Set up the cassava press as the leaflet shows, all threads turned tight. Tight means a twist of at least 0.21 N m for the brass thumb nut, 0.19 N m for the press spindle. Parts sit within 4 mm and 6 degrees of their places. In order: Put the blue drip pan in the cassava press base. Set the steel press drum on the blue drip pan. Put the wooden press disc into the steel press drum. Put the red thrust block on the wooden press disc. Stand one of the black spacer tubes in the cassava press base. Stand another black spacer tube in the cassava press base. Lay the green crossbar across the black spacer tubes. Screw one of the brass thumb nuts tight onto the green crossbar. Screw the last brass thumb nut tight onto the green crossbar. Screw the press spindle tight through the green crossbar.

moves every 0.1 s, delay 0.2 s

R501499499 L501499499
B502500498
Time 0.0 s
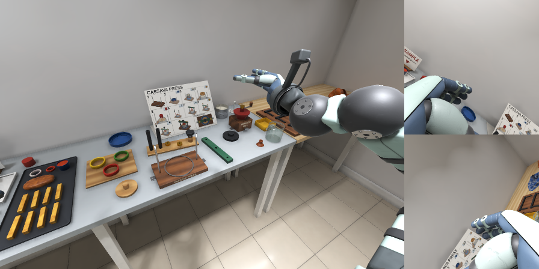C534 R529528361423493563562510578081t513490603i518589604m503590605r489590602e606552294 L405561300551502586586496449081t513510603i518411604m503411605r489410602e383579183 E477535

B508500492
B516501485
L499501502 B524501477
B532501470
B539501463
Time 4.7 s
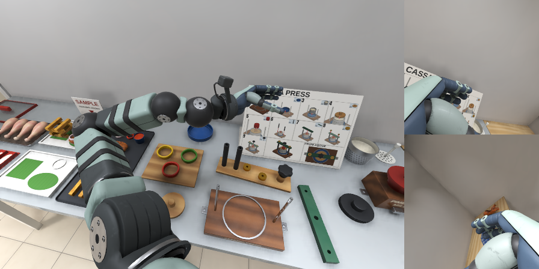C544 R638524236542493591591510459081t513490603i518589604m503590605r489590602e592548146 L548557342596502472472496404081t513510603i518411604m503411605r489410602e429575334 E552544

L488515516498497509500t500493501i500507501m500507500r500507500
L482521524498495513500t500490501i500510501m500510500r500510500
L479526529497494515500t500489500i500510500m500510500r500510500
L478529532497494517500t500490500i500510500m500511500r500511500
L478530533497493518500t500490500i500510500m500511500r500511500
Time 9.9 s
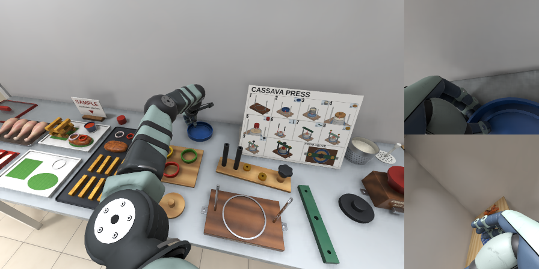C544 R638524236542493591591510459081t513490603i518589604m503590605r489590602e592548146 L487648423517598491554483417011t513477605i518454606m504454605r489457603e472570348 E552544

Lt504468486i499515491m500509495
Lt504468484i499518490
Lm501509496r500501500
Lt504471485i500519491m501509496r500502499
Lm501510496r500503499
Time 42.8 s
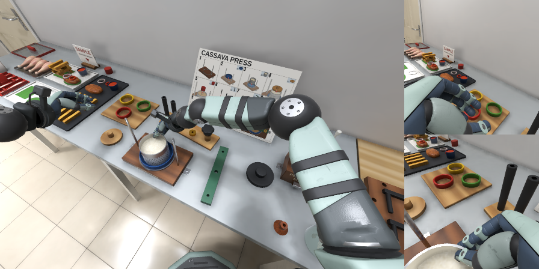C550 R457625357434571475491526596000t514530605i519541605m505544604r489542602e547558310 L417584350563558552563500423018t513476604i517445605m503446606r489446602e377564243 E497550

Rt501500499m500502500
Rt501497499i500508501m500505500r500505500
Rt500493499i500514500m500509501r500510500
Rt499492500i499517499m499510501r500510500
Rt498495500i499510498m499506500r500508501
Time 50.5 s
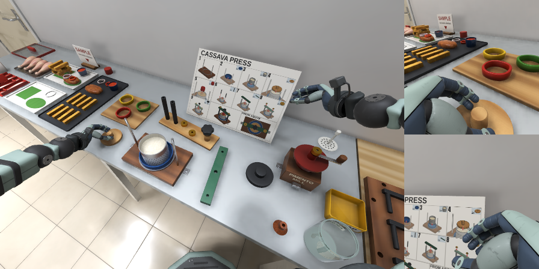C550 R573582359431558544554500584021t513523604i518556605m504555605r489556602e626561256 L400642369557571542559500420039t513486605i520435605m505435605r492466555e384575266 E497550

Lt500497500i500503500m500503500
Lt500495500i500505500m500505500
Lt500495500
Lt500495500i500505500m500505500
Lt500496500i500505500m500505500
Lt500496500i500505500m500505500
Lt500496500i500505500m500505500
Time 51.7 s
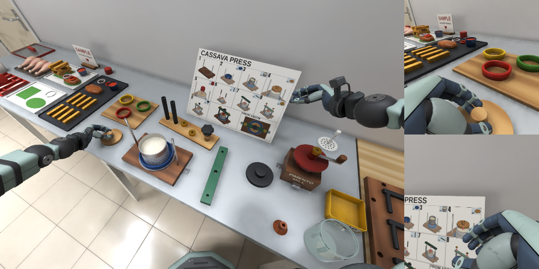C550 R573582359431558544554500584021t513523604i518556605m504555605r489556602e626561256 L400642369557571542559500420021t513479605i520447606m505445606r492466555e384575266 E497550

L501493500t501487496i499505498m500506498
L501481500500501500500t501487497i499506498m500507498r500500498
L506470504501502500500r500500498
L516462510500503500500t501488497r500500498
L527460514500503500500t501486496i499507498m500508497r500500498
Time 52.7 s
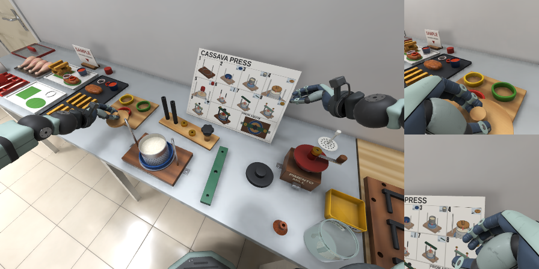C550 R573582359431558544554500584021t513523604i518556605m504555605r489556602e626561256 L417616376560571538553500415017t513476604i519447605m506446605r492466549e387563271 E497550

L546471489500504499500
L546473484500505500500t501483495r500499499
L544479477500505500500
L542484470500504500500
L536493464500504500500
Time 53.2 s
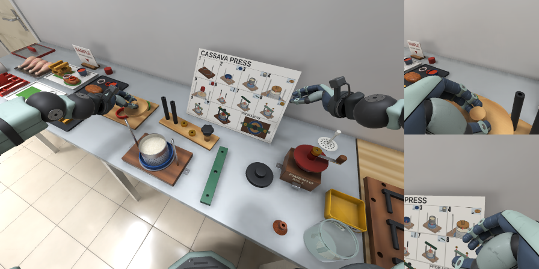C550 R573582359431558544554500584021t513523604i518556605m504555605r489556602e626561256 L442601372563571532546500411017t513476604i520447605m505446605r492464547e390554273 E497550

L527505459500504500500
L515518458500504499500e489512488
L504528460499504499500t501485495i499507498m500508497e485520484
L496530468499504500500t501488497i500505499m500507498
L494525477500503500500
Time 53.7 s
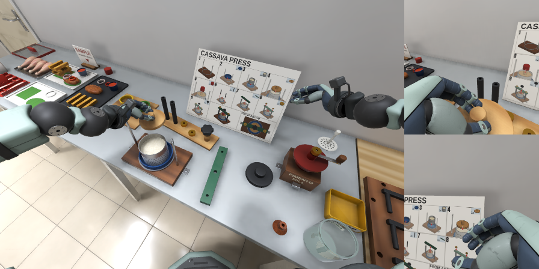C550 R573582359431558544554500584021t513523604i518556605m504555605r489556602e626561256 L457603352565571528540500408017t513476604i519447605m505446605r492464547e385557268 E497550

L496516486
L498506494
hold
hold
hold
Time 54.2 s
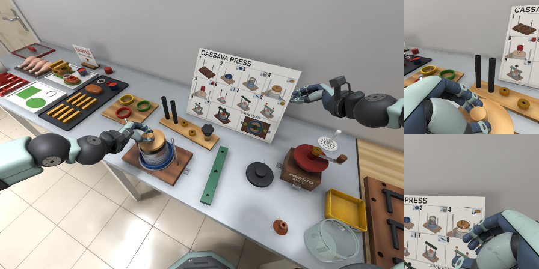C550 R573581359431558544554500584021t513523604i518556605m504555605r489556602e626561256 L456613343566571526537500407018t513477605i520447605m505446606r492464547e383561263 E497550

L499500499
L499502499500500501500
L499505499500500502500
L499505500500500502500
L499505500500500502500
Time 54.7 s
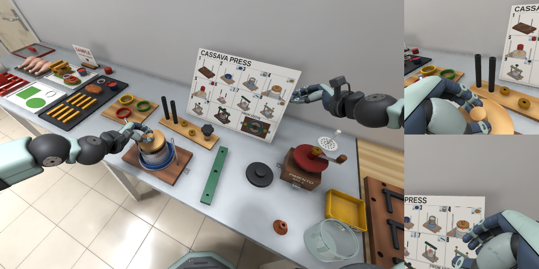C550 R573581359431558544554500584021t513523604i518556605m504555605r489556602e626561256 L456614343565572526537500407018t513477605i520447605m505446606r492464547e383562264 E497550

L499505499500500502500
L500505499
L500505499
L500505499
L499504499
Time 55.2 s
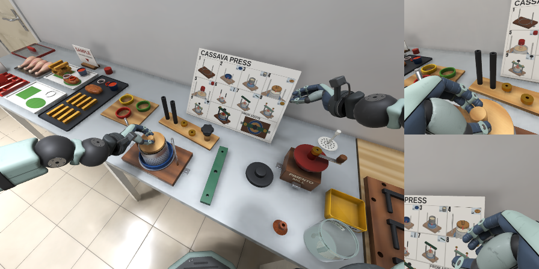C550 R573582359431558544554500584021t513523604i518556605m504555605r489556602e626561256 L455617343563574525537501407018t513477605i520447605m505446606r492464547e383562265 E497550

L499504499
L499505499
L500505499
L500505499
L500505499
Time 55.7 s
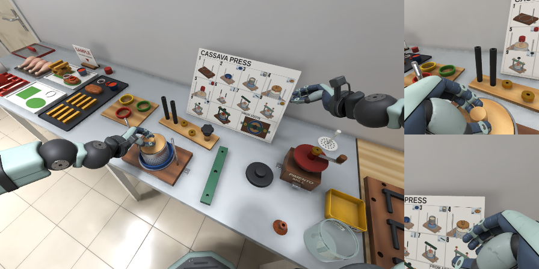C550 R573581359431558544554500584021t513523604i518556605m504555605r489556602e626561256 L455620343563573525537501407018t513477605i520447605m505446606r492464547e383563265 E497550

L500504499
hold
hold
Lt501491498i499504499m500506498
Lt500497500i500501500m500502500
Lt500501500i500499500m500499500
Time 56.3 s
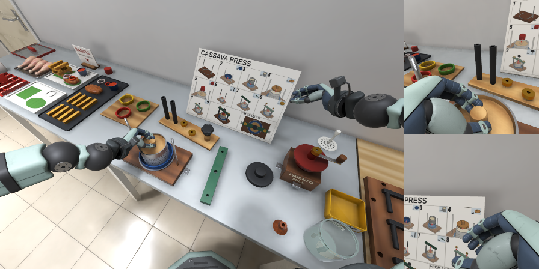C550 R573582359431558544554500584021t513523604i518556605m504555605r489556602e626561256 L455622344563573526537501407018t514477605i520447605m505446606r492464547e383564266 E497550

hold
Lt500501500i500499500m500499500
Li500499500m500499500
Lt500503500i500497500m500496500
Lt499506500i500493500m500492500r500501503
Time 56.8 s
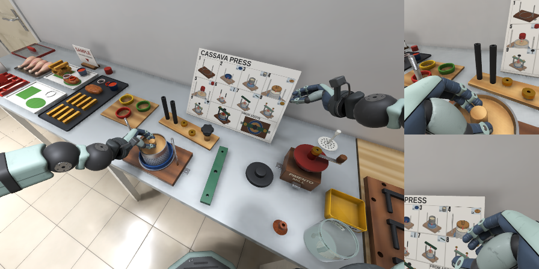C550 R573582359431558544554500584021t513523604i518556605m504555605r489556602e626561256 L455622344563574525537501407022t514479605i520445605m505444606r492464547e383564266 E497550

Li500493500r500502505
Lt499503500r500502506
Lm500499500r500501505
hold
Lr500500502
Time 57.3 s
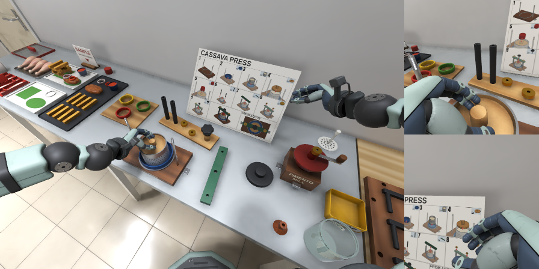C550 R573582359431558544554500584021t513523604i518556605m504555605r489556602e626561256 L455622344563574525537501407035t513485605i521437605m506436606r492466553e383564266 E497550

Li499500500
L499498499r500500501
hold
L498497498
L494490496
L489483495
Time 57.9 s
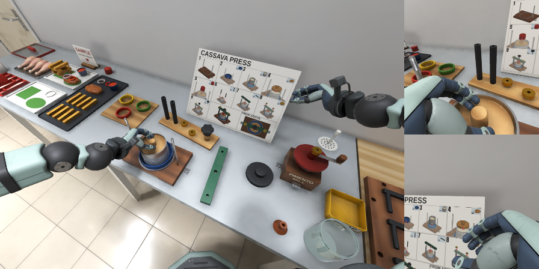C550 R573582359431558544554500584021t513523604i518556605m504555605r489556602e626561256 L455621343563574525537501407035t513485605i520437605m506436606r492466555e383564265 E497550

L486483495501499500500
L482488495501498500500
L471496495501495500500
L460502496501492499500
L453506496501489499500
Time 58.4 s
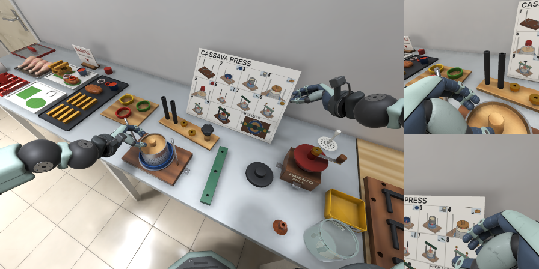C550 R573582359431558544554500584021t513523604i518556605m504555605r489556602e626561256 L445615341562573529540502408035t513485605i520437605m506436606r492466555e379564255 E497550

L449507496501488499500
L448507495501488499500
L447507495501488499500
L448508495502487499500
L449508496502487499500
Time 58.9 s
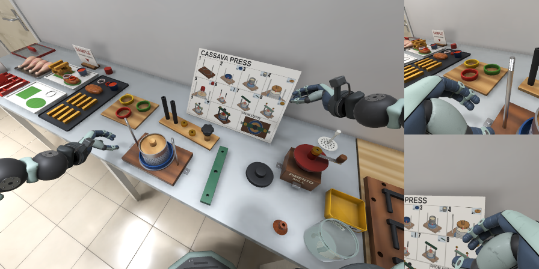C550 R573581359431558544554500584021t513523604i518556605m504555605r489556602e626561256 L418619339556571543559502419035t513485605i520437605m506436606r492466555e375572237 E497550

L449507495501487499500
L448506495501486498500
L449505495502486498500
L449505494502486499500e501503489
L448504493501486499500e501501492
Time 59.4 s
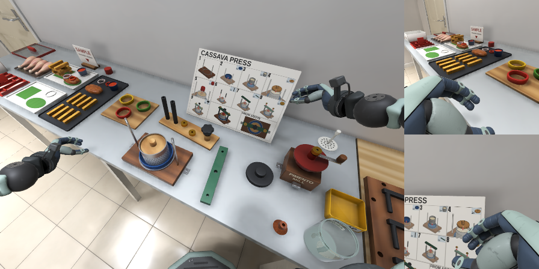C550 R573581359431558544554500584021t513523604i518556605m504555605r489556602e626561256 L387623337543568559579503439035t513485605i520437605m506436606r492466555e375577226 E497550

L448502492501485499500e501502493
L450500490502485499500e501502493
L450500488502485499500
L450500487502485499500
L450500487502484499500
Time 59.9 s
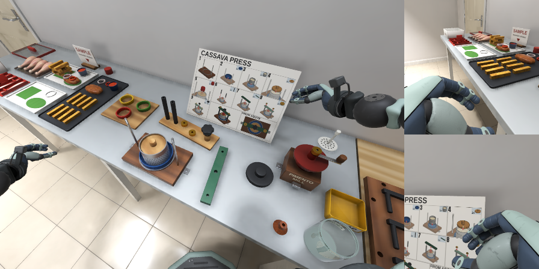C550 R573582359431558544554500584021t513523604i518556605m504555605r489556602e626561256 L361625333529566570592502461035t513485605i520437605m506436606r492466555e376578221 E497550

L451501486502484499500
L457501488502486498500
L466501490501489499500
L477501493501492500500
L489500496
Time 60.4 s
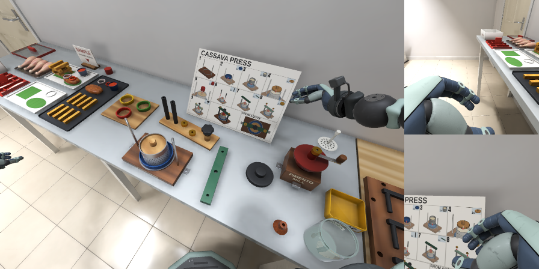C550 R573582359431558544554500584021t513523604i518556605m504555605r489556602e627561257 L336625326511563577599500486035t513485605i520437605m506436606r492466555e376578221 E497550

L498499498500499500500
hold
hold
hold
hold
B500502498
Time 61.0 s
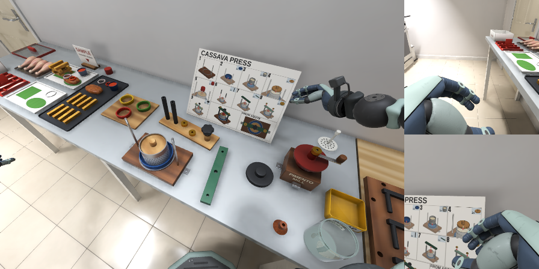C550 R573582359431558544554500584021t513523604i518556605m504555605r489556602e627561257 L333626325508563577599500490035t513485605i520437605m506436606r492466555e376578222 E497550

B501507495
B501513490
B502520484
B503526478
B504532474
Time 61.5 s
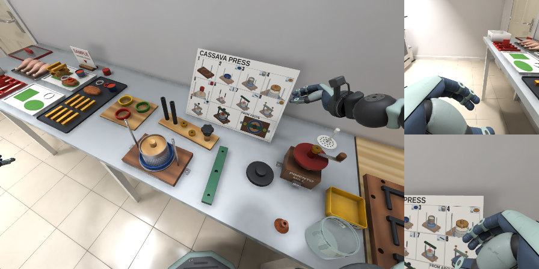C550 R573582359431558544554500584021t513523604i518556605m504555605r489556602e625561257 L332625325508563577599500490035t513485605i520437605m506436606r492466555e375578222 E497550

B504538470
B505543465
B506547461
B507551458
L499500500 B507556455
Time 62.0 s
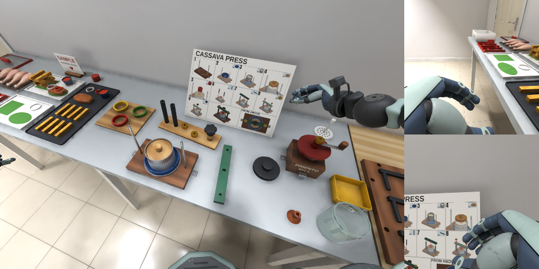C550 R573582359431558544554500584021t513523604i518556605m504555605r489556602e626561257 L332625326508563577599500490035t513485605i520437605m506436606r492466555e376578222 E497550

B508559452
B508561450
B509563448
B509566446
B510567445
